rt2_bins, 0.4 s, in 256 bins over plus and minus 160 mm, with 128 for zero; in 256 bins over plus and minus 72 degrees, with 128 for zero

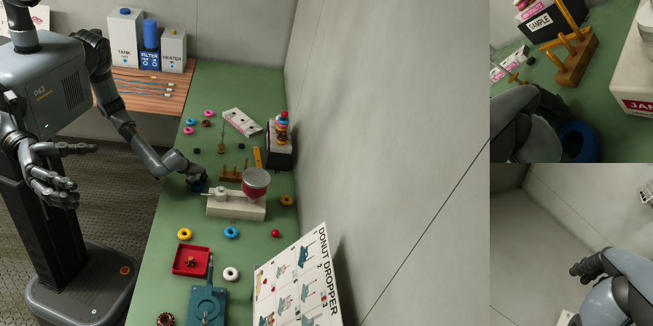R 489 -323 663, 93 37 -3, 37 -93 1, 96, tips 17 -13 122, 29 106 123, 6 107 125, -18 107 121. L 424 318 19, 1 -1 -100, -33 -94 0, 51, tips 16 -14 124, 27 -82 125, 6 -82 125, -13 -40 60. Base. Camera 912 -717 1171, -20 73 -66, 92 36 12

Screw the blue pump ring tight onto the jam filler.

0 128 128 128 128 128 128 0 128 128 128 128 128 128 128 128 128 128 128 128 128 128 158 129 127 134 155 127 139 131 128 122 129 128 123 129 128 127 127 128 128 128
